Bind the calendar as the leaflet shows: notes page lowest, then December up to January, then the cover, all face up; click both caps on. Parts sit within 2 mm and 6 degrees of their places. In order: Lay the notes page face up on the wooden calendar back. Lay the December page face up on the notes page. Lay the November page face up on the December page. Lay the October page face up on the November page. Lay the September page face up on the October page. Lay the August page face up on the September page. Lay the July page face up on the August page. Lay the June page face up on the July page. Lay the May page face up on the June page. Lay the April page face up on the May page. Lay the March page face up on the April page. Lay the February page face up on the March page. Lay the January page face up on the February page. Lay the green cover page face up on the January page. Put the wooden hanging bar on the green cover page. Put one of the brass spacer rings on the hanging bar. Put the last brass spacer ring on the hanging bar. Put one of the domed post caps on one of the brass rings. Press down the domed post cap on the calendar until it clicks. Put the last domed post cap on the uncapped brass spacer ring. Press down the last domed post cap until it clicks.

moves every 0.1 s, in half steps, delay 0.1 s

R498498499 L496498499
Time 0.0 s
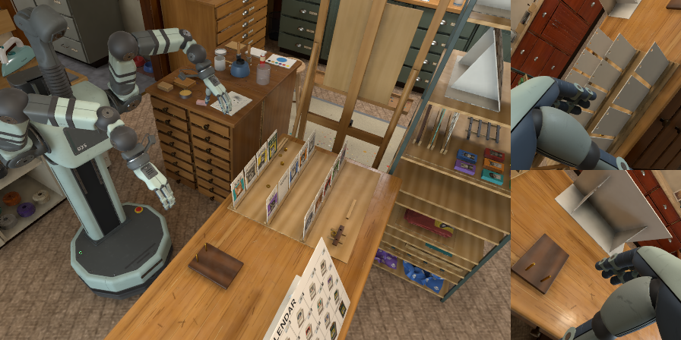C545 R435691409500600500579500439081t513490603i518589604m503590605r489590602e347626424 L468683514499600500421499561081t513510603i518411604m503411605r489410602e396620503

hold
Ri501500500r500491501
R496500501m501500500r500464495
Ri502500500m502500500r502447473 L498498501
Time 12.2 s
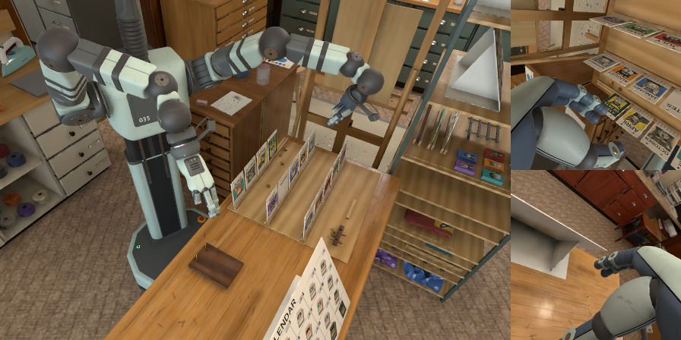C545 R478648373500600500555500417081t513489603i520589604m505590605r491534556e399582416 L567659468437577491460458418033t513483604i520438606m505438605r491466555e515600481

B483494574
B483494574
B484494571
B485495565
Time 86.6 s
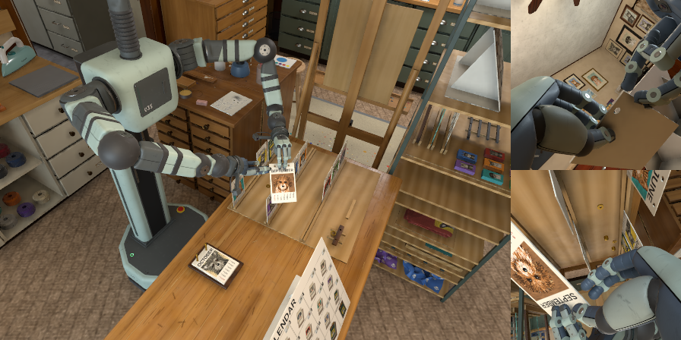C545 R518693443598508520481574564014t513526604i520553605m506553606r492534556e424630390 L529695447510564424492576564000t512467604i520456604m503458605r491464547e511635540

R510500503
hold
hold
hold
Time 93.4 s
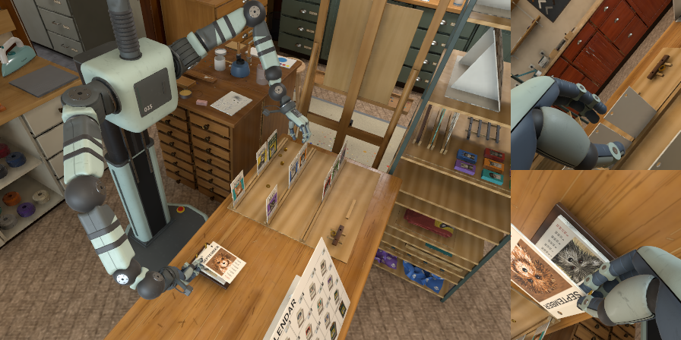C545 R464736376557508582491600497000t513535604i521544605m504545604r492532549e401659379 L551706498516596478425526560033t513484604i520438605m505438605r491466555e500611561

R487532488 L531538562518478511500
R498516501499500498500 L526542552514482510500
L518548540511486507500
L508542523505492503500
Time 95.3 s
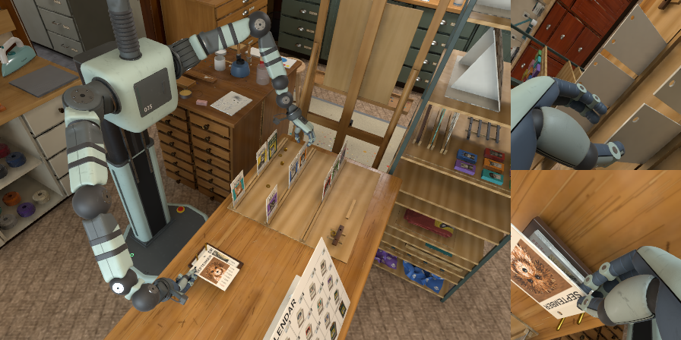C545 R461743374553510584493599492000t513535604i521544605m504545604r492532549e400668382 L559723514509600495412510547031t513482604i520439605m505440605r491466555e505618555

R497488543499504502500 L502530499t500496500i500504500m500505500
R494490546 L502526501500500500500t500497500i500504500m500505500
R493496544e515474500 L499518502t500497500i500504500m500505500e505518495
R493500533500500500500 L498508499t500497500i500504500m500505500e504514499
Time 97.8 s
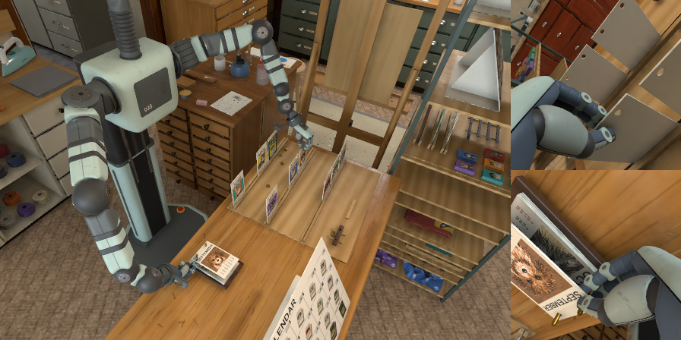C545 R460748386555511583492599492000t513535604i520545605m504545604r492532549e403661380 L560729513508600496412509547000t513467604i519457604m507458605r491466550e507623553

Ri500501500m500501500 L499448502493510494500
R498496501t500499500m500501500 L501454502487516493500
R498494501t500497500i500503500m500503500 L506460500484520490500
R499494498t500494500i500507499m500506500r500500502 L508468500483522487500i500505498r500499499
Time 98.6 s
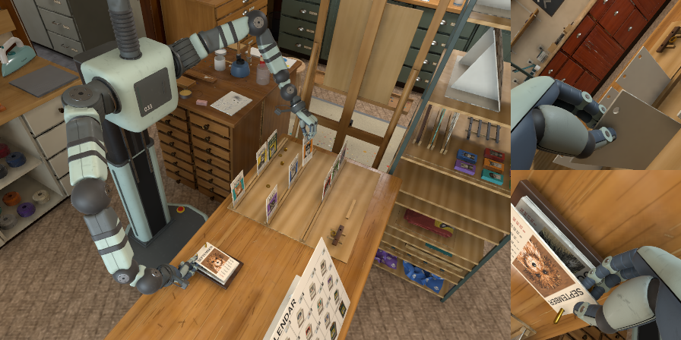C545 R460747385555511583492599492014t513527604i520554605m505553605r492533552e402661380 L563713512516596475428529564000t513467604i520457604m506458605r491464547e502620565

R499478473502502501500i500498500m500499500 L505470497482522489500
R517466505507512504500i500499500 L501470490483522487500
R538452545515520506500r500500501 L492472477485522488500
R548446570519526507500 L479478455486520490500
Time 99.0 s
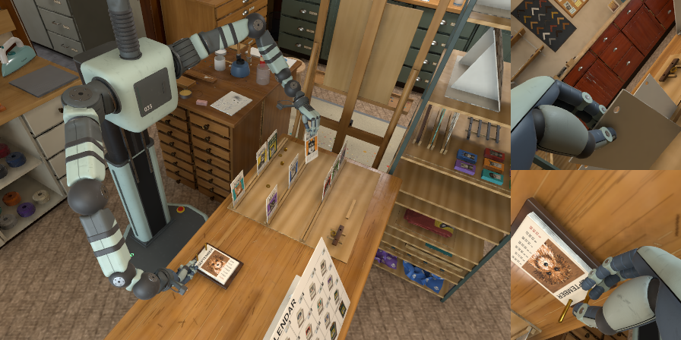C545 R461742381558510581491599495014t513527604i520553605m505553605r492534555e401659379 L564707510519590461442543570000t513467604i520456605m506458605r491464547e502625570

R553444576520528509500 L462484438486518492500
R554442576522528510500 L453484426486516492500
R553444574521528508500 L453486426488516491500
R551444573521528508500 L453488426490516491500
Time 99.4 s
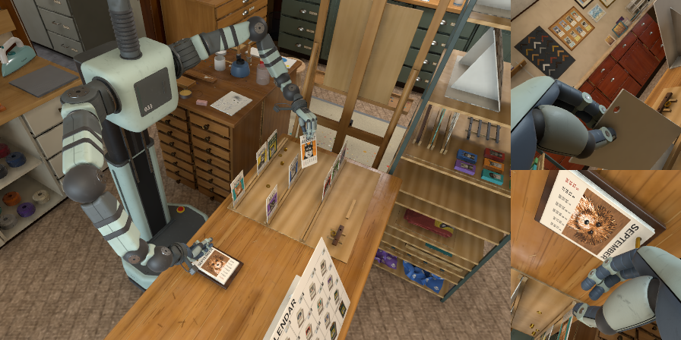C545 R473730396573502569485598512014t513527604i520553605m505552605r492534556e403645378 L558703498519584449455553572000t513467604i520456605m506458605r491464547e503627567

R553442576522528510500e517464506 L453486426487516493500e513514472
R553442576522528510500 L455486428487514493500e513516472
R554440576521528508500 L455488428487514493500
R554440578521528508500 L453486426487516493500
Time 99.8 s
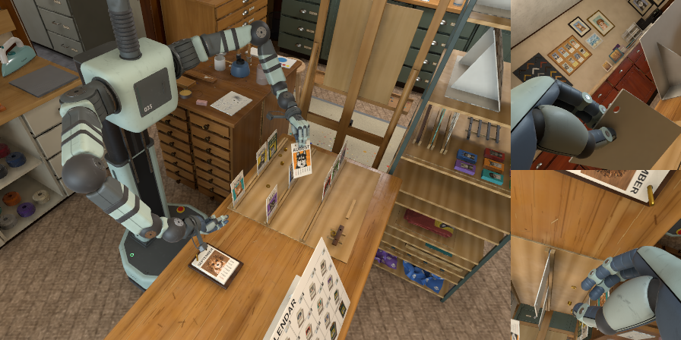C545 R485718412585498552483593531014t513527604i520553605m505552605r492534556e406637379 L549701482518578440467562571000t513467604i520456605m506459605r491464547e506629562

R554442576520528509500 L453486428489516493500
R554442576520528509500 L453488426490516491500
R554440576521528508500 L455488426488516491500
R556442577523528508500 L455486426487516493500
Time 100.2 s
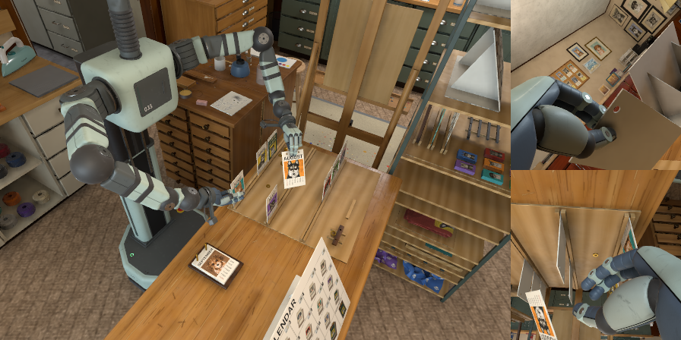C545 R497706427594497533486586548014t513527604i520553605m505552605r492534556e412633382 L539698465514572432478569569000t513467604i520456605m506459605r491464547e509631553

R555444572520526509500 L456486431487514493500
R552456555515520506500 L462488440489512493500
R545474534510512503500 L470492457493510494500
R526488517504506501500 L481494477497506497500
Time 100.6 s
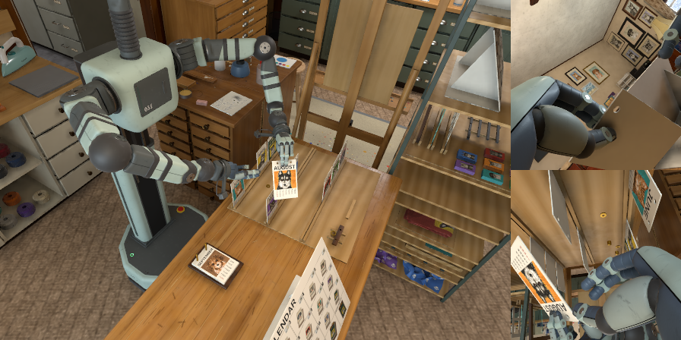C545 R510695441599500515491578562014t513527604i520553605m505552605r492534556e421629388 L531695450511565425489576565000t513467604i520456605m506459605r491464547e511635543

R507496504 L492496492
hold
hold
Lt499487495i499504498m498509495
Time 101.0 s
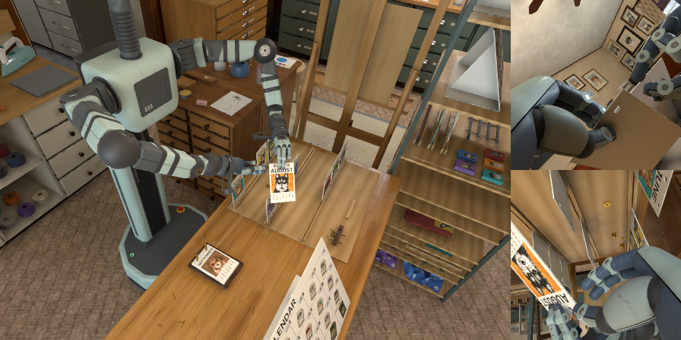C545 R513694443599500512492577564014t513527604i520553605m505552605r492534556e424629390 L529695447509564424492577564000t513467604i520456605m506459605r491464547e511636540

hold
R499500498
R497500497
hold
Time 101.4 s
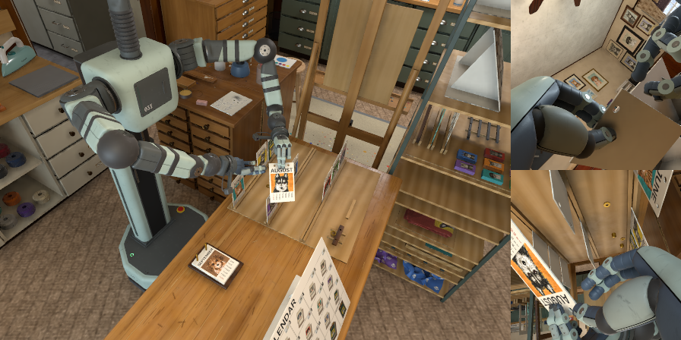C545 R513694443599500512492577564014t513527604i520553605m505552605r492534556e424629390 L529695447509564424492577564000t513467604i520456605m507459605r491464547e511636540

R496500499
hold
hold
R502494499506494508500
R507490498511490515500
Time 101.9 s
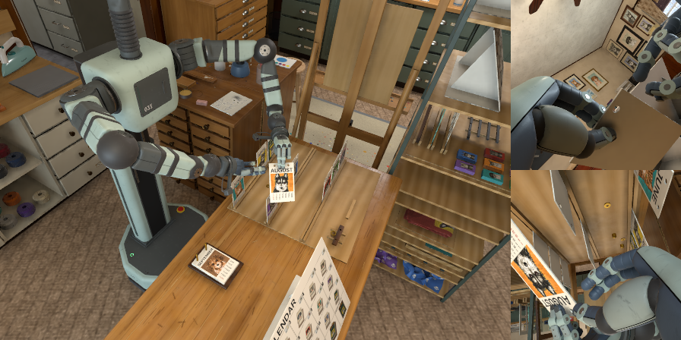C545 R513694443599500512492577564014t513527604i520553605m505552605r492534556e423629390 L529695447509564424492577564000t513467604i520456605m507459605r491464547e511636540

R513490497514488518500
R516492500514488516500
R520496501508492510500
R519500505
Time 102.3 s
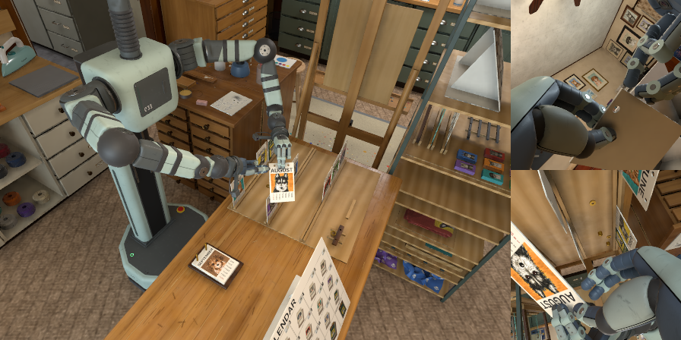C545 R516693443597510521478569569014t513527604i520553605m505552605r492534556e424628390 L529695447509564424492577564000t513467604i520456605m507459605r491464547e511636540

R511500505
hold
Li499503499m497510494
hold
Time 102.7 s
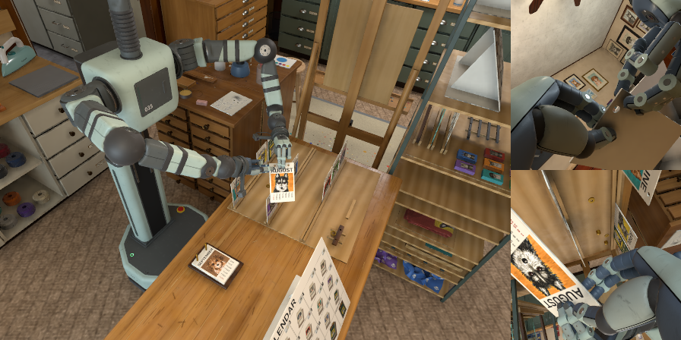C545 R519693444597512523476568569014t513527604i520553605m505552605r492534556e426628392 L529695448509564424492577564000t513467604i520456605m507459605r491464547e511636540

hold
L498498499
Rt500502500i500498500m500497500
R498498501t500503500i500496500m500495500
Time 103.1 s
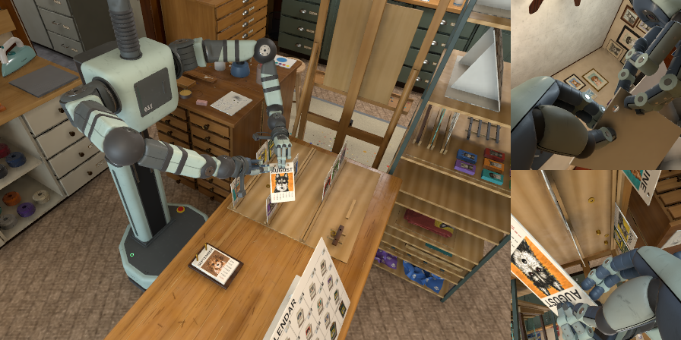C545 R519693444597511523476568569014t513527604i520553605m505552605r492534556e426628392 L529695447509564424492577564000t513467604i520456605m506459605r491464547e511636540

hold
Rt500503500i500496500m500495500
Rt500503500i500496500m500495500
Ri500496500m500495500
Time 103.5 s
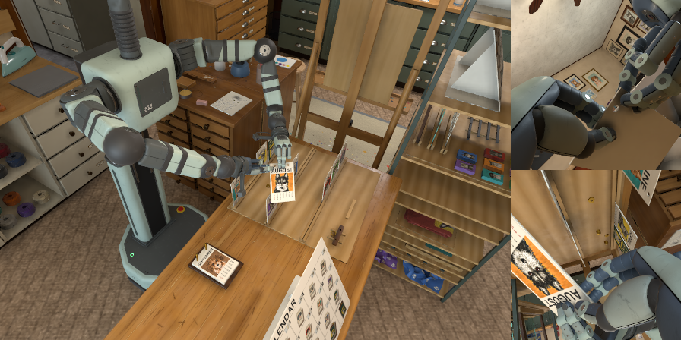C545 R519693444597511522476568569005t513530604i520548605m505546605r492534556e426628392 L529695447509564424492577564000t513467604i520455605m506459605r491464547e511636540

Rt500503500i500496500m500496500
Rt500503500i500496500m500500499 Li499505498m498509495
Ri500499500m500498499
Rt501509497i499497498m500494497r500500498 Lt498487495m499507496
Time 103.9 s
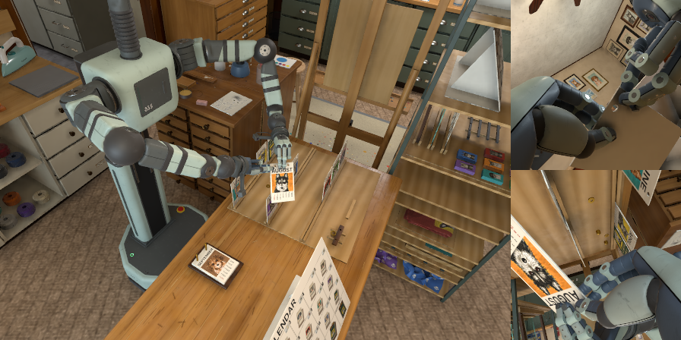C545 R519693444597511523476568569000t513532605i520545606m505544605r492534556e426628392 L529695447509564424492577564000t513467604i520455605m504460605r491464547e511636540

Rt502516493i498493496m499490495 Lm501504498
Rt502518492i498492496r500500497
Ri498491497m499490495 Lm500506496
Rr500500498
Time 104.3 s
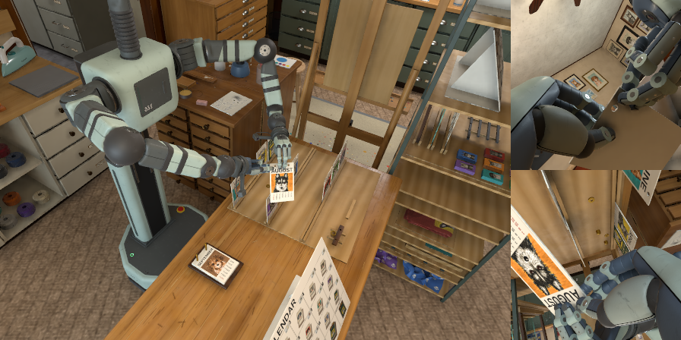C545 R519693444597511523476568569000t513534604i520544605m504543605r492534553e427628392 L529695447509564424492577564000t513466604i520455605m504458606r491464547e511636540

Rr500500498
Rr500500498
hold
Rr500500498
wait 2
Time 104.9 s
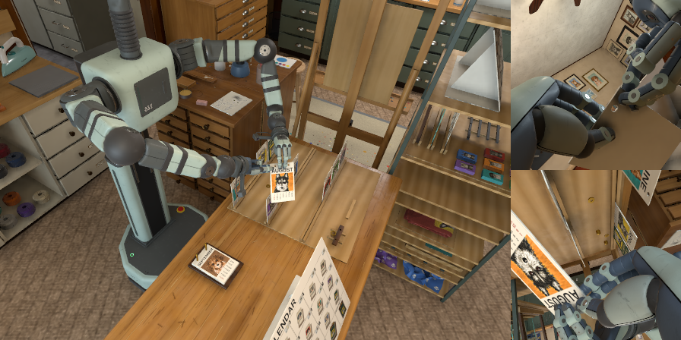C545 R519693444597512523476568569000t513534604i520544605m505543605r492534549e427628392 L529695447509564424492577564000t513466604i520455605m503459605r491464547e511636540

Rr500501498
hold
hold
Rr500498501 Lt497488495i499506497
hold
hold
Rr500499501
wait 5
R495498497 L494500498t499494498i499503499m501504498
R491500494 L493502496t501500500i500501500m500501500
R490504491 L491504494t500501500i500499500m500499500
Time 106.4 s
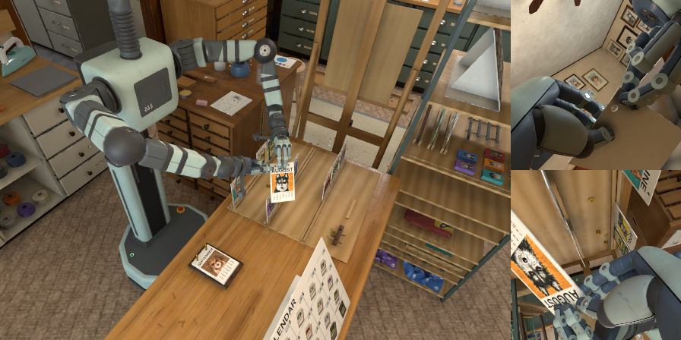C545 R519693444597512523476568569000t513534604i520544605m505543605r492532549e426628392 L529695447509564424492577564000t512466604i520454605m503458605r491464547e511636540

R490504491 L490504491
R490504491 L490504491t499501500i500499500m500499500
R490506489 L489502495t499501500i500499500m499499500
R488512484 L492492508500498500500t499505500i500495500m499495500
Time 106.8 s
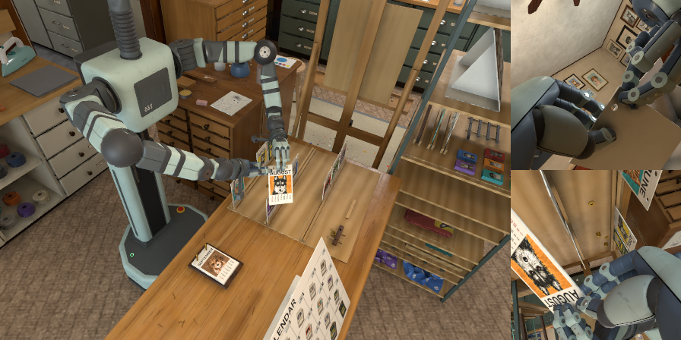C545 R518694442597512522476568569000t513533604i520544605m505543605r492532549e425629391 L528696445509564424492577564001t513468604i520453605m503457606r491464547e511637539

R482518475499498498500 L498482522502496501500t500509500i500490499m500488499r500501504
R466530456492490492500 L513482530507490504500t500512501i500486499m501486500
R450540439483482487500 L528486528512482509500t500512501i500489500m502487500r500501505
R440546429479476484500 L538494522516478510500t500507500i500495500m502492500r500501504
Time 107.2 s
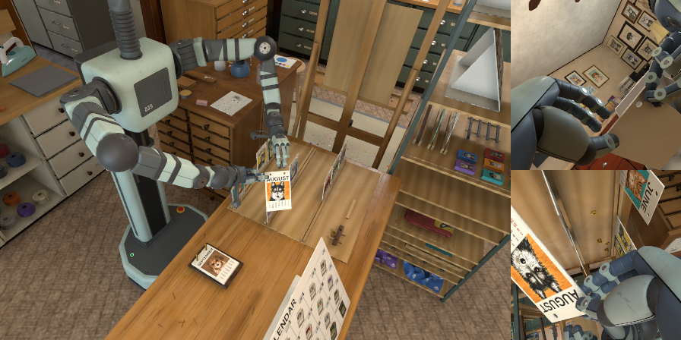C545 R514698436596510525475570567000t513534604i520544605m505542605r492532549e422631388 L528694449511566426488575565019t512476604i520443605m503446605r491465550e511633542

R439544426477474484500 L539498518518478511500i500499501r500501504
R439544426477474484500 L539502518518478511500
R439544426477474484500 L541500519518476511500
R440544430477476484500 L541500519518476511500r500500501
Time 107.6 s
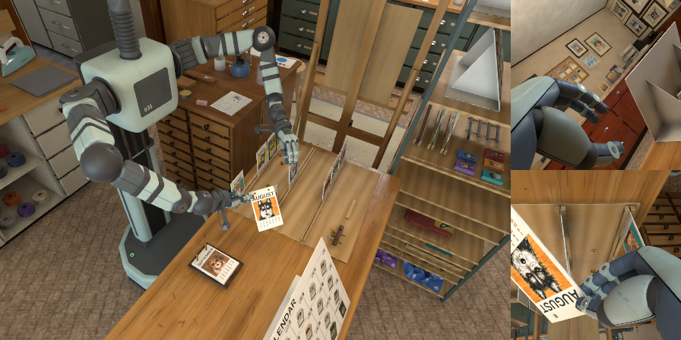C545 R502708421591504541474583550000t513534604i520544605m505542605r492532549e414634383 L537694454516576437472565570032t512483604i520437605m505438605r491466555e509626545

R440542430475476483500 L541500519518476511500e493476502
R440542430477474484500 L539500518516476510500e494480498
R440542429477474484500 L541500519516476510500e493474488
R440542429477476484500 L543504517518478511500e495476480
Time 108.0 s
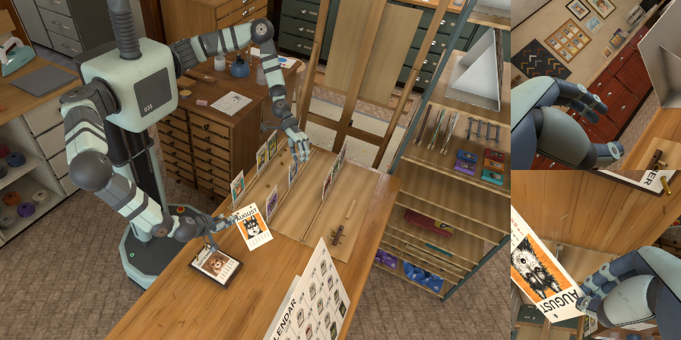C545 R489717406582502557477593530000t513534604i520544605m505542605r492532549e409638380 L546695458520584450454553571033t512483604i520438606m505438605r491466555e508620546

R442542429475476483500 L543508517518476511500e496482476
R442542429477474484500 L544518520516476510500
R442542431477474484500 L548526523516476510500
R443540431477476484500 L550532521517478513500
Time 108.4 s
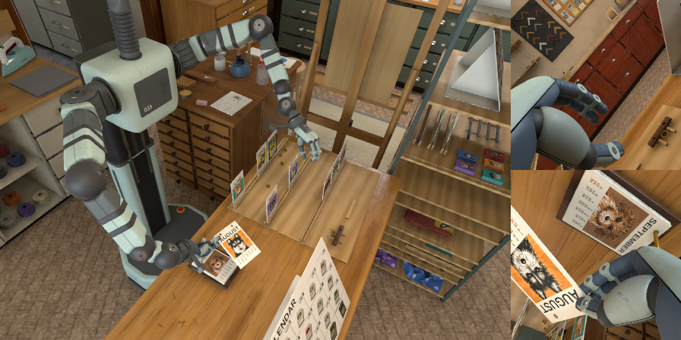C545 R477727391571504571485598510000t513534604i520544605m505542605r492532549e405645378 L556698463520591464438540568033t512483604i520438606m505438605r491466556e507616542

R443540431477476484500 L550534521517478513500
R446544436479476484500 L550536523516476510500
R451546444481480485500 L552536524516476510500
R468542465488488491500 L552534522518478511500
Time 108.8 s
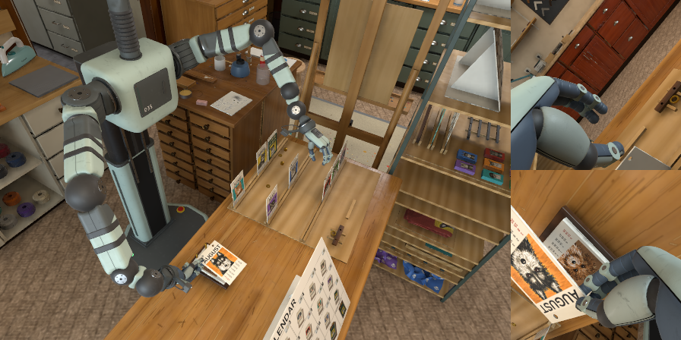C545 R465736376557509581497600492000t513534604i520544605m505542605r492532549e401657378 L567706468516596479424526560033t512483604i520438606m505438605r491466556e508618535

R487532488495496497500 L550534521516478510500
R498518501 L542542521514480508500
R499504504 L533548517511486507500
L518544511505492503500
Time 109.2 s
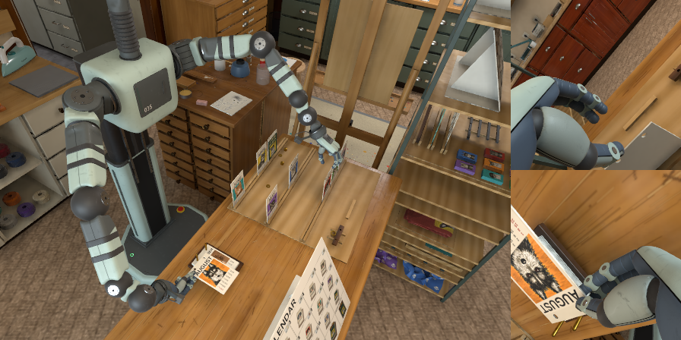C545 R460744371553511584501599486000t513534604i520544605m505542605r492532549e399669382 L577714472511599492414513549033t512483604i520438606m505438605r491466556e509625526

L505534505
L498516501
L498504501
L498498501
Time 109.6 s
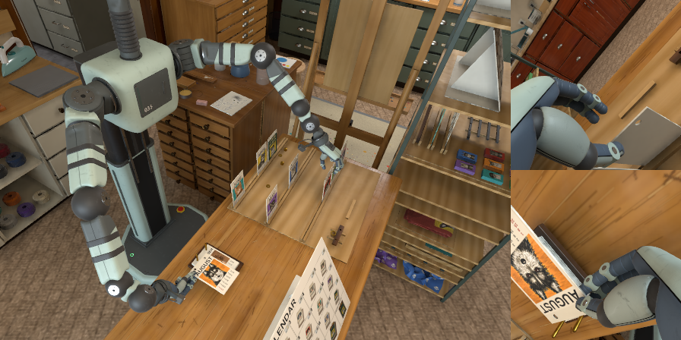C545 R460744371553511584501599486000t513534604i520544605m505542605r492532549e399669382 L580722474509599495412510547033t512483604i520438606m505438605r491466556e509632523

hold
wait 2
R498496506
R500496508 L499498504
hold
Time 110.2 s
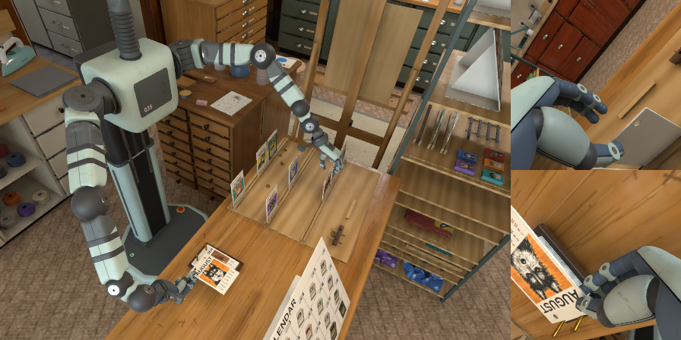C545 R460744371553511584501599486000t513534604i520544605m505542605r492532549e399669382 L580722473509599495412511547033t512483604i520438606m505438605r491466556e509632522

hold
L497498503
hold
R498496508498500499500 L499500504502500501500t500498500i500504500m500502500
R499494520496500499500 L499512502t500496500i500506500m500505500
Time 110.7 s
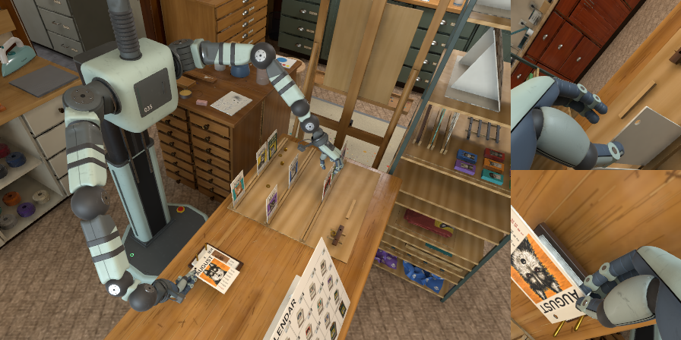C545 R461744372553511584501599486000t513534604i520544605m505542605r492532549e399668381 L580722474509599495412511547033t512483604i520438606m505438605r491466556e509632523

R500490531494498500500 L499524502t500496500i500506500
R498486539494498500500 L499532502499502502500t500496500i500506500m500505500
R497486543494500500500e528448497 L501530502t500497500i500506500m500505500
R495492544496500501500 L501524502t500497500i500506499m500505500
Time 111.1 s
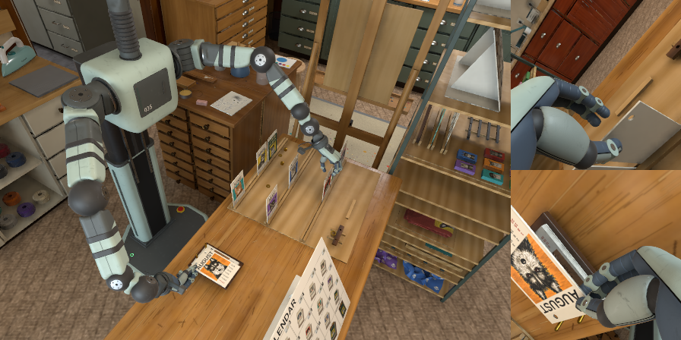C545 R461743377553514584501599483000t513534604i520544605m505542605r492532549e401659379 L580726474509600496412509547023t512479604i520444606m505443605r491466556e510636521

R493498542498500501500 L500516500t500497500i500506499m500505500
R492500531 Lt500496500i500506500m500505500
R494500521 Lt500496500m500505500
R497502512 Lt500496500i500505500m501505500
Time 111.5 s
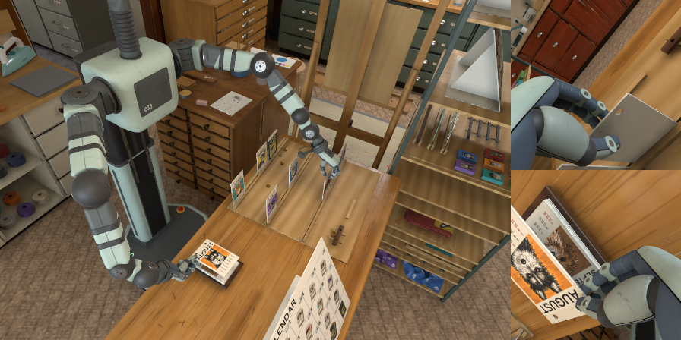C545 R460742385553516583501598481000t513534604i520544605m505542605r492532549e406652379 L581731474508600496412509547012t512475604i520452605m505449605r491466556e510640520

R498504506 Lt500496500i499505500m501505500
Lt500496500m500505500
R498502501 Lt500496500m500504500
R498504501 Lt500496500i500502499
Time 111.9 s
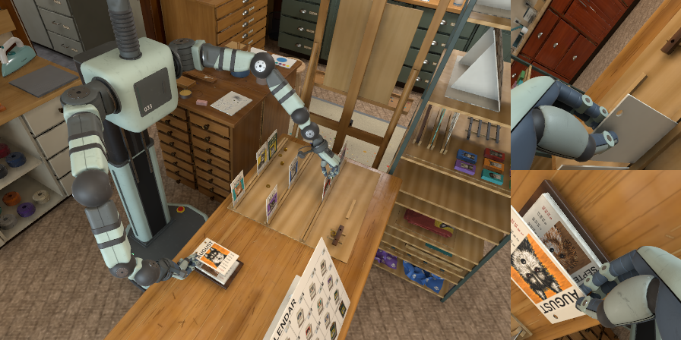C545 R460743386553516583501598481000t513534604i520544605m505542605r492532549e406652379 L581730474508600496412509547002t513471604i520456606m506455605r491466556e510640520

R498508501 Lt500499500i500503499
R499508502 Lt501493498i499506498m499504498r500500499
R499510502 Lt501488495i498508497m499506496r500500497
R497514503 Lt502485494i497509496m499507496
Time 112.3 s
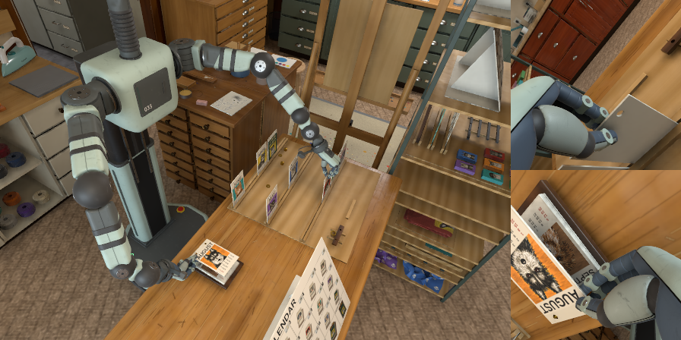C545 R460745386553516583501598481000t513534604i520544605m505542605r492532549e406654380 L581730474508600496412509547000t513469605i520458606m505457606r491466555e510639520

R498514501
R499512504 Lt501485494i497509496m499507496r500500498
R499508502 Lr500500498
Lr500500498
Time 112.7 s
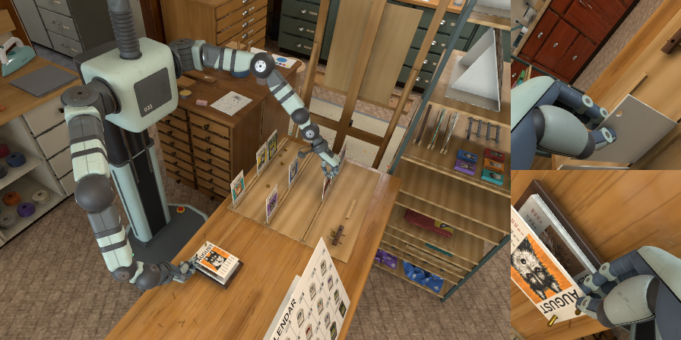C545 R460748386553516583501598481000t513534604i520544605m505542605r492532549e406657380 L581730474508600496412509547000t513468604i520458605m505458605r491466552e510640520

hold
Lr500500498
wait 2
Li496510496r500499498
hold
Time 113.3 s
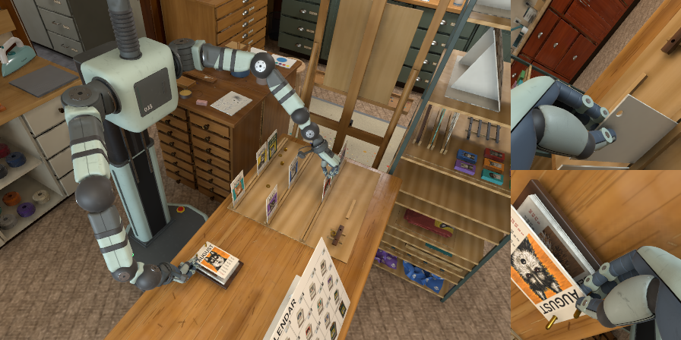C545 R460749386553516583501598481000t513534604i520544605m505542605r492532549e406658381 L581730474508600496412509547000t513468604i521459605m504458605r492466549e510640520

R498498501
hold
Lm501506497r500499499
hold
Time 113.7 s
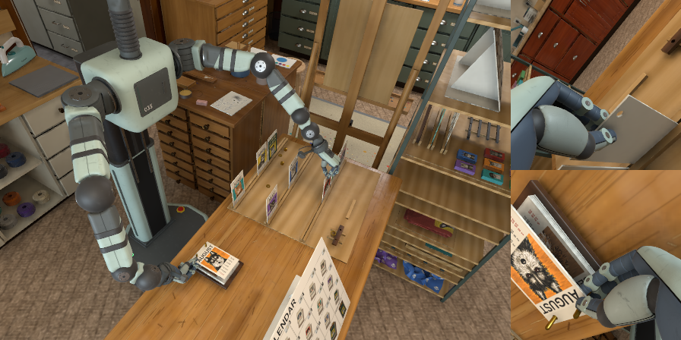C545 R460749386553516583501598481000t513534604i520544605m505542605r492532549e405658380 L581730474508600496412509547000t513469604i521459605m504459605r491465547e510640520

Rt501515494i498492497m499492496
Rt500507497i499497498m500496498 L497492503
Rt500499500i499500500m500500499 L495482503
Ri500501500m500501500 L493466504
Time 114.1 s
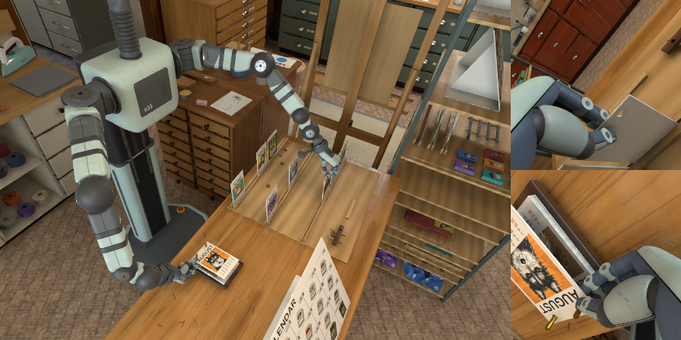C545 R460749386553516583501598481000t513533604i520544605m506542605r492532549e405658381 L581730474508600496412509547000t513469604i521459605m506459605r491464547e510639520

Ri500501500 L493450504497504497500
R497494503t500500499i500501500m500501500 L490454508493510494500
R499494502t500498500i500502500m500502500 L487462509489514493500
R501494498t500494500i500506499m500507499r500500501 L489470510487518493500t503484494i497507497r500499500
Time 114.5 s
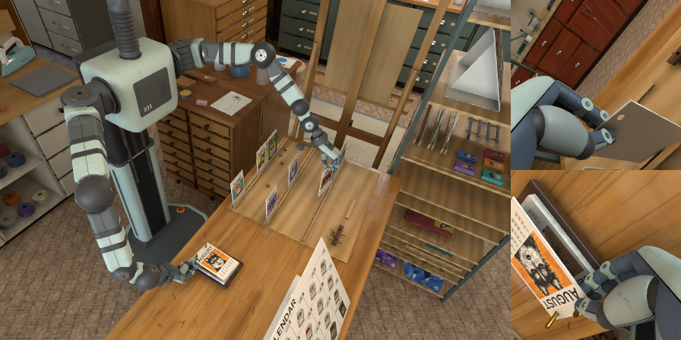C545 R459748386553516583501598481002t514532604i520547606m506545606r492532549e405658380 L579721474511599492415513551000t512469604i521461605m507458605r491464547e510632524

R499494496t499494501i500507499m500510499r500501503 L489474510486518492500
R496492491m500507500r500501504 L489474510486518490500
R496490484t499499500i500502500r500501504 L487474509486518490500
R496486476r500501503 L488474507486518490500e502506540
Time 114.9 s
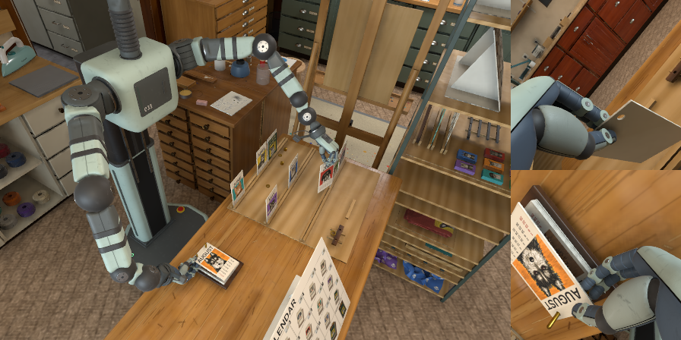C545 R459747384553516583501598481015t513526604i520554605m506553605r492533553e405658380 L577716476516597481424524560000t512469604i521461605m507458605r491463547e510628533

R495482470m500499500r500501502 L490474508486520492500
R510472492506508502500 L489474510486520492500
R529460530515516506500 L489474510486518490500
R543452559521522508500 L488476507486518490500t504484494
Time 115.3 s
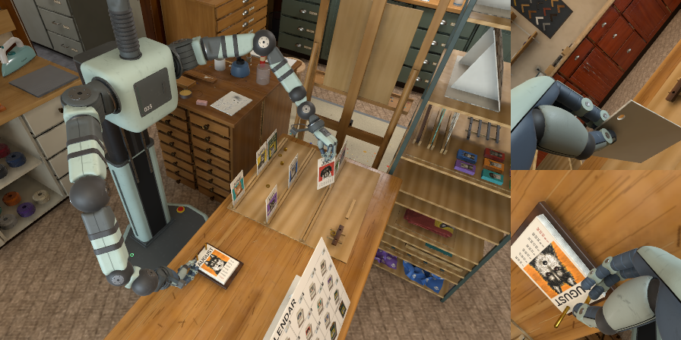C545 R461743381556514582499599484014t512527604i520553605m506553605r492534555e403657379 L576710477518593469434535567000t512469604i521461605m507458605r491463547e510628541

R548448568520526509500 L486476507486518492500
R548448568522526510500 L477478500486518492500
R546448568523526508500 L464480488486520490500
R546448568523526508500 L452482477488518491500
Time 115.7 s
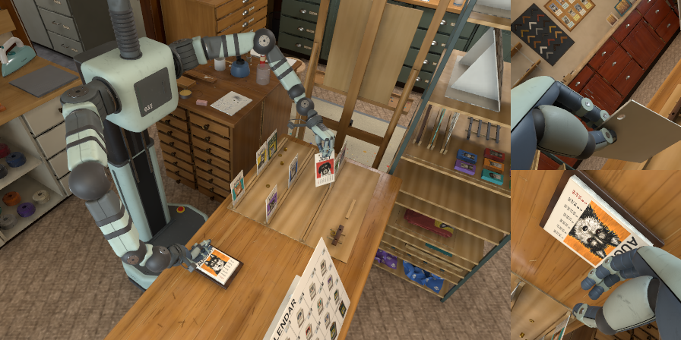C545 R472732395570506572491600501014t512526604i520553605m506553605r492534555e407645379 L572706476519588457446546570000t513469604i521461605m507458605r491463547e510630547

R548446568523526508500 L443484466487518493500
R548448568522526510500e522468510 L439484463487518493500
R548448568524526510500 L439486463488516491500
R548448568523526508500 L441486464486516490500
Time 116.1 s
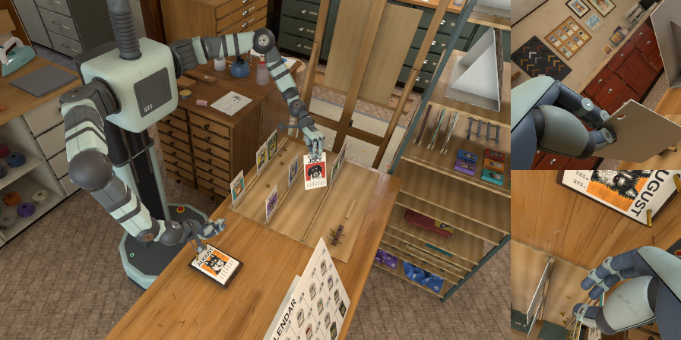C545 R483721409582500557486597520014t512526604i520553605m506553605r492534555e409637380 L560702469519583447459556572000t513469604i521461605m507458605r491463547e510630548

R547446566523526508500 L441486464486518492500
R546446568523526508500 L439486463487518493500t505483494m498507496
R548446568523526508500 L439486463487516493500
R548448568522526510500 L439488463487516493500
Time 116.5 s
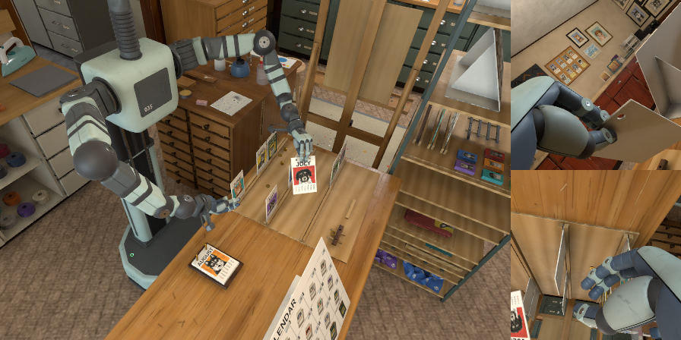C545 R494710423592497540486591539014t512526604i520553605m506553605r492534555e413631382 L548699461516576437472565571000t513469604i521461605m506458605r491463547e510631547

R550446569522526510500 L439486463488518491500
R548446568523526508500 L441486464488518491500
R550446569523526508500 L439486463487518493500
R547456556519520507500 L447488467489514493500
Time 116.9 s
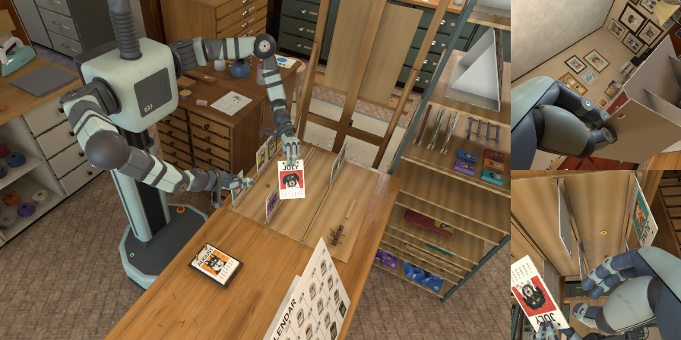C545 R505698437598498521489582557014t512526604i520553605m506553605r492534555e419627387 L536697452513569429485572567000t513469604i521461605m506458605r491463547e511633543

R546470537511514505500 L457490474491512494500
R530486518506508502500 L475494485493508496500
R513494507
L496498499
